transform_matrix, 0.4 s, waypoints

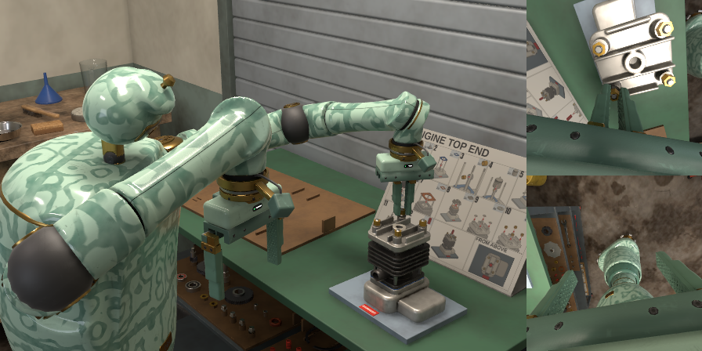R 400 -232 345, 0 0 -100, -44 -90 0, 110. L 583 313 209, 0 -1 -100, -94 -35 0, 12. Base. Camera 647 -1035 833, -24 89 -38, 97 25 -3
right matrix: 0.898 -0.440 -0.001 0.400 -0.440 -0.898 0.000 -0.232 -0.001 0.000 -1.000 0.345; gripper: 0.110
left matrix: 0.351 -0.936 -0.002 0.583 -0.936 -0.351 -0.006 0.313 0.005 0.004 -1.000 0.209; gripper: 0.012
base: 0.000 0.000 0.000

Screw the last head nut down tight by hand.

right matrix: 0.898 -0.440 -0.001 0.400 -0.440 -0.898 -0.001 -0.231 0.000 0.001 -1.000 0.346
left matrix: -0.568 -0.823 0.001 0.583 -0.823 0.568 -0.008 0.316 0.006 -0.005 -1.000 0.208; gripper: 0.000
